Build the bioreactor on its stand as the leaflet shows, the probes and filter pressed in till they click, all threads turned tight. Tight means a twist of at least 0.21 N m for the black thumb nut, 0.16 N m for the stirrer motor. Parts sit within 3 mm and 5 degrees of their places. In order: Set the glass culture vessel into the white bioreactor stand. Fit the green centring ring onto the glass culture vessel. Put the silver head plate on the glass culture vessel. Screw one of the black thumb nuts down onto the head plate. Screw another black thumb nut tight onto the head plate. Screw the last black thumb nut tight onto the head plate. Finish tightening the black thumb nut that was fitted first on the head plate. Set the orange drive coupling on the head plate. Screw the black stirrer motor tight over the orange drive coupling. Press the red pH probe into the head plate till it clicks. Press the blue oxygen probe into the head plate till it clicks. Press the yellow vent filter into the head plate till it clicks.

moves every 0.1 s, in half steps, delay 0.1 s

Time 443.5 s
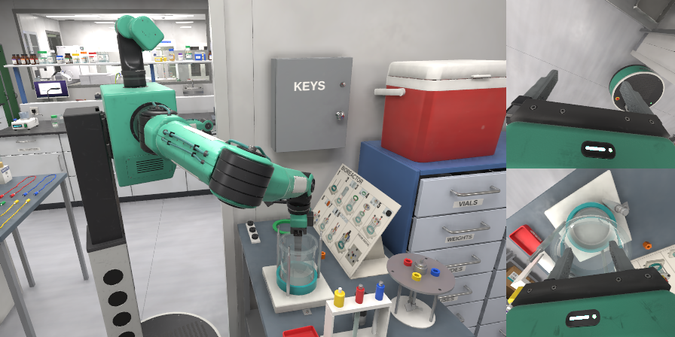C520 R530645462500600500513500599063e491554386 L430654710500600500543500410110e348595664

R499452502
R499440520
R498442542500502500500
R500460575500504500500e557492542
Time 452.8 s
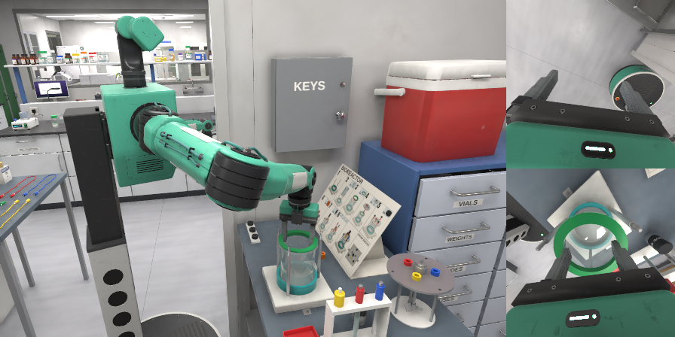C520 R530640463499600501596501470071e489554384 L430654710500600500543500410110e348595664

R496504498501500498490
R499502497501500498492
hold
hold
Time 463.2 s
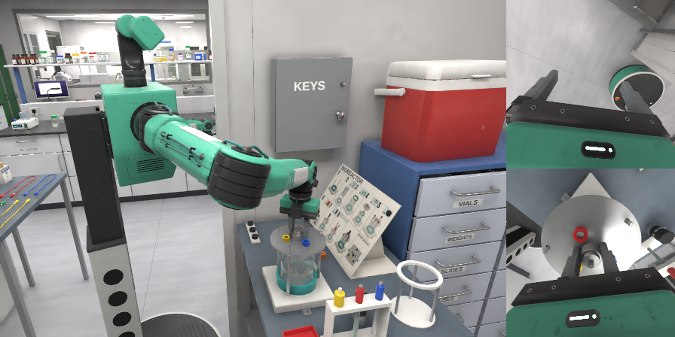C520 R531636464499600500591501458033e489554385 L430654710500600501543501410110e348594664

hold
R498490499
hold
hold
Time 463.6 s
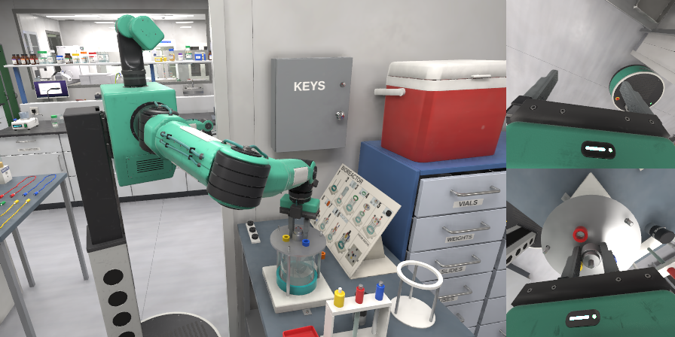C520 R531636464499600500591501458033e489554385 L430654710500600500543501410110e348595664

hold
hold
hold
R496498500500500500510
hold
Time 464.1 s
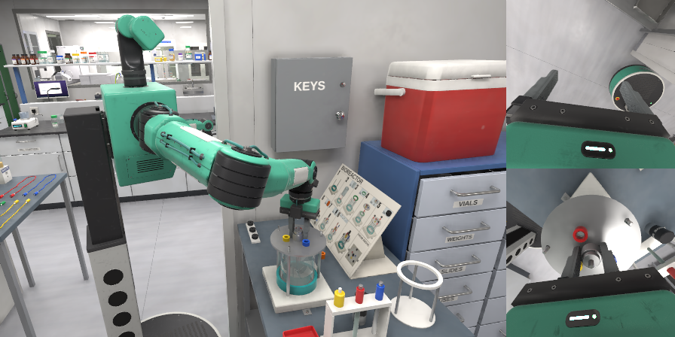C520 R531636464499600500591501458033e489554385 L430654710500600501543501410110e348594664

hold
R498500499
hold
hold
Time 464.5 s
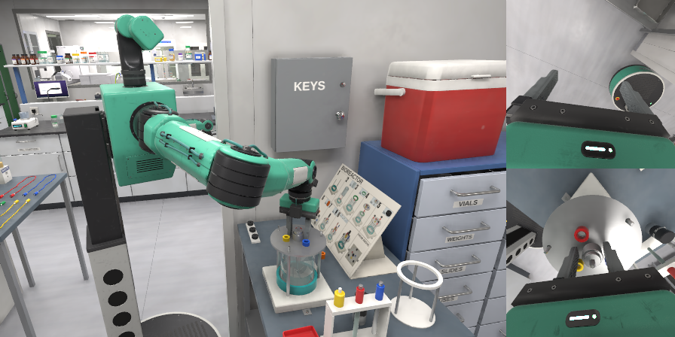C520 R531636464499600500591501458043e489554385 L430654710500600500543500410110e348594664

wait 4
R499500497
hold
hold
R499476497
R498452499500498500500
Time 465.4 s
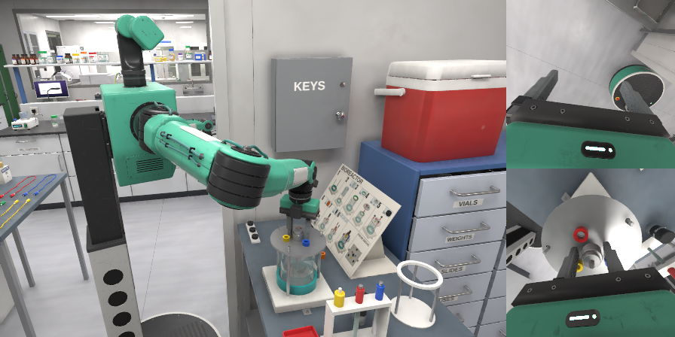C520 R531636464499600500591501458043e489553384 L430654710500600500543500410110e348594664

R496440503500492500500
R494442508502484501500
R490452519503474499500
R487466529503464499500
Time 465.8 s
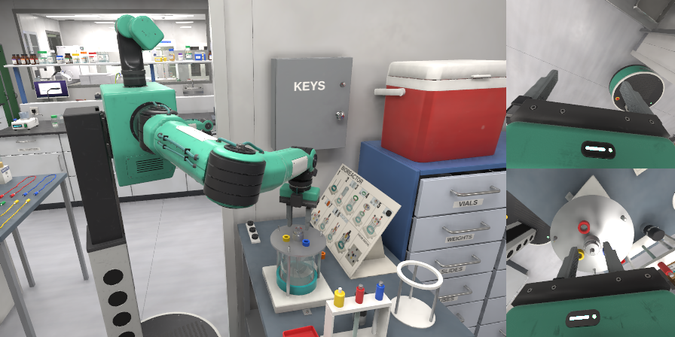C520 R530625464499600500593501463043e487552383 L430654710500600500543500410110e348594664

R485480537503460499500
R480490541503460499500
R480498541503460499500
R480504541503460499500
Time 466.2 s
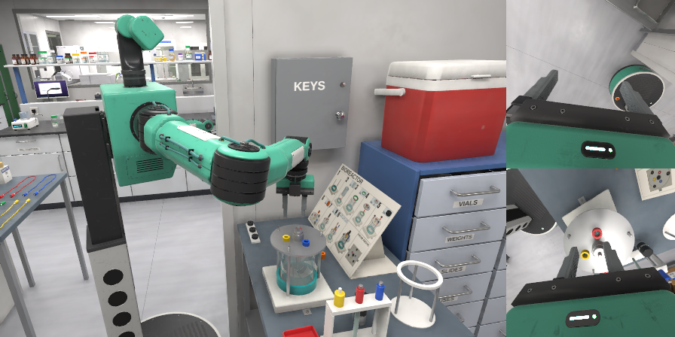C520 R527621472500600502599500489043e491552386 L430654710500600500543501410110e348594664

R480508541503460499500
R480512541503460499500
R481516540503460499500e531502526
R482518538504460497497e529502527
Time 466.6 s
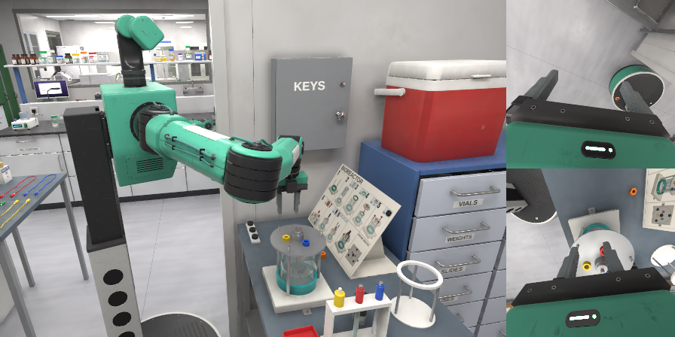C520 R523622481500600503598499519043e497554390 L430654710500600500543500410110e348594664

R482518538504460497500e529504527
R480520537503462499500
R485520537504460497500
R483520536504460497500
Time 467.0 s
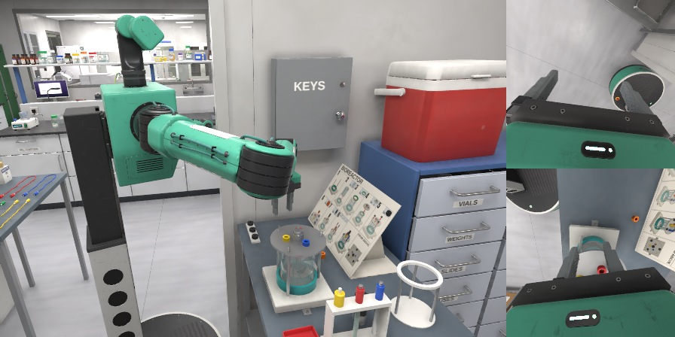C520 R519627490500600506587497549043e504555397 L430654710500600500543500410110e348594664

R483522536504460497500
R483522536502460496500
R483522536502460496500
R483522536504462497500
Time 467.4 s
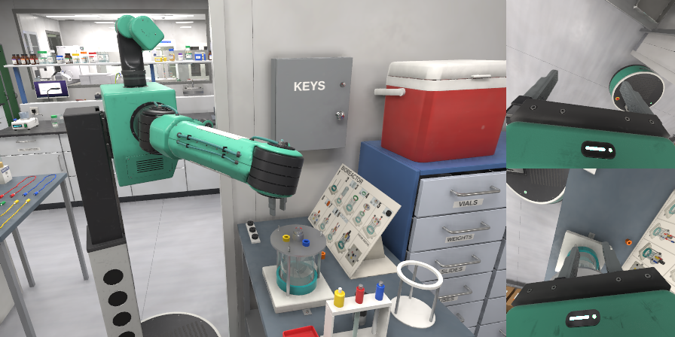C520 R517631497500600507572495570040e508557402 L430654710500600500543500410110e348594664

R483522536504462497500
R483522536503460495500e527510539
R483522536503460495500e527506539
R483522536503460495500
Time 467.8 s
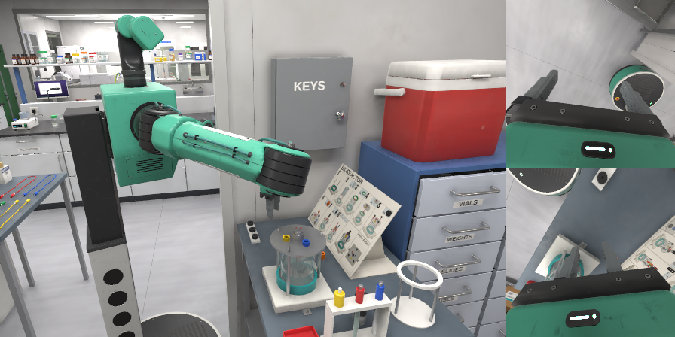C520 R513637506501600510545491589040e515560411 L430654710500600500543500410110e348594664

R484522534503460495500
R482524533503460495500
R484524534502460496500
R483524536502460496500
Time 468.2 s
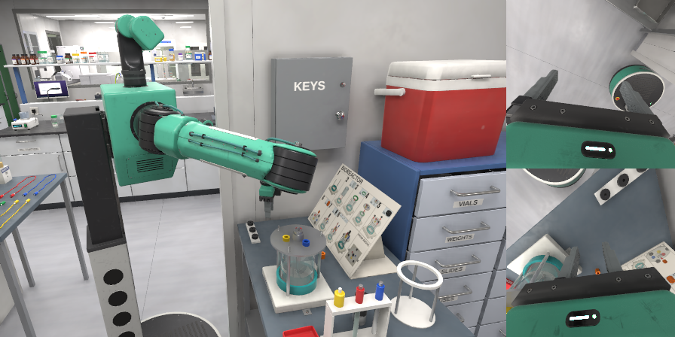C520 R510641513501599511521489597040e518562417 L430654710500600500543500410110e348594664

R483522536503462495500
R483522536503462495500
R482522533503460495500
R484522534503460495500
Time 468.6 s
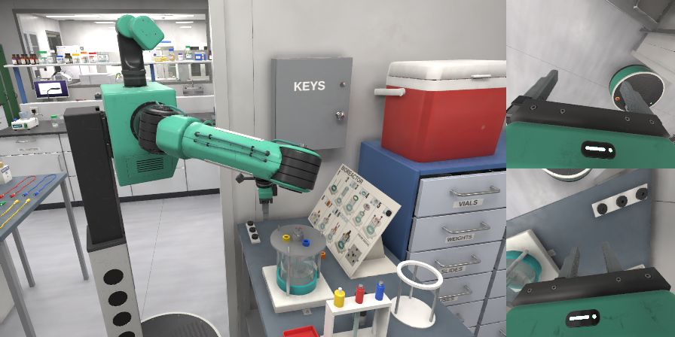C520 R506647522501599513489487599040e523566428 L430654710500600500543500410110e348594664

R484522534504460493500e516508547
R483522536504460493500
R483522536502460492500
R483522536501462494500
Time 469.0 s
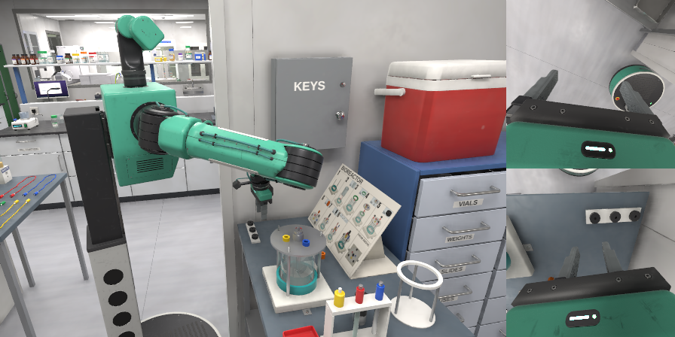C520 R503652530502599516460486591040e526568437 L430654710500600500543500410110e348594664

R484522534501462494500
R484522534504460493500
R484522534504460493500
R483520536502462492500
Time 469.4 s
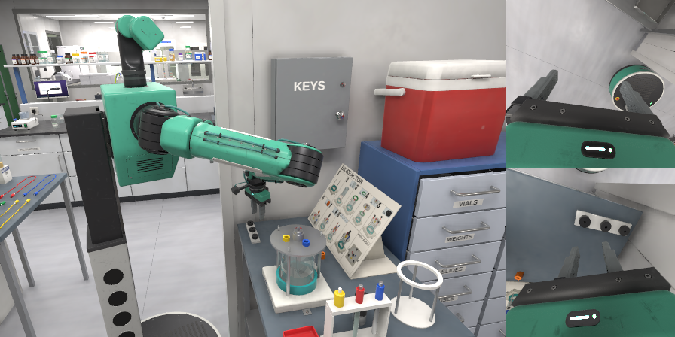C520 R500657537502599517438488578040e527570445 L430654710500600500543500410110e348594664

R483520536502462492500
R483522536502460492500
R483522536502460492500
R483520536502462492500
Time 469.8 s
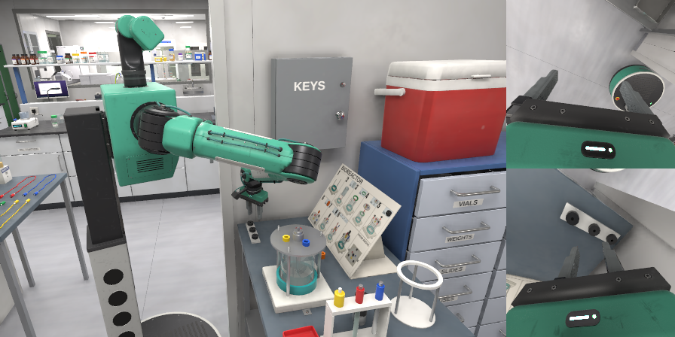C520 R497662546502598519416491554040e529573457 L430654710500600500543500410110e348594664

R483520536502462492500e502502556
R484520534502462492500e501498557
R485520533502464492500e500500550
R487518529502468492500
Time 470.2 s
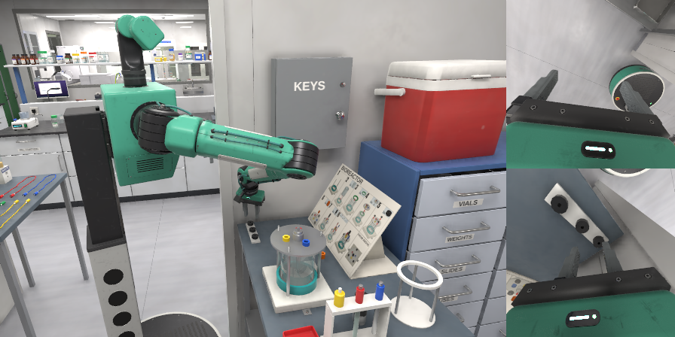C520 R493667554502598521404496529040e529573468 L430654710500600500543500410110e348594664

R489514521501474494500
R492508511500482496500
R496504503501492498500
hold
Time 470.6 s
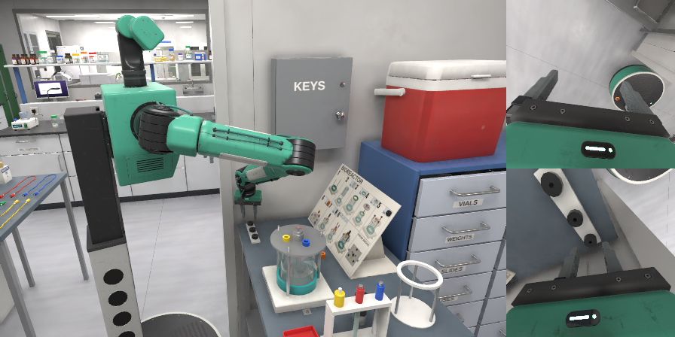C520 R491670559503598522401500512040e529573473 L430654710500600500543500410110e348594664

hold
hold
R499512502
R502526505
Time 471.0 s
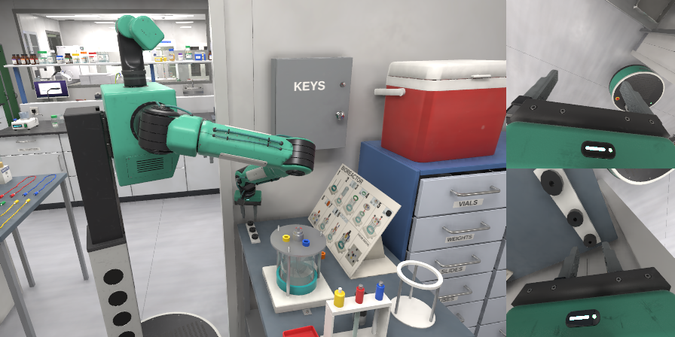C520 R491670558503597522401500512040e529574473 L430654710500600500543500410110e348594664

R502538505
R502542505
R500536504
R500524504
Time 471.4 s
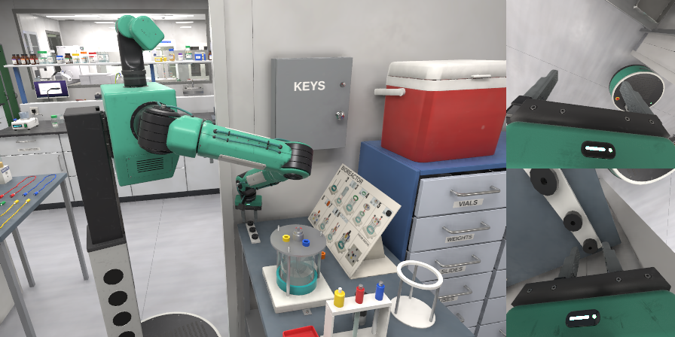C520 R492677560502598522401500512040e528578475 L430654710500600500543500410110e348594664

R499512502
hold
hold
R499498497500500500460
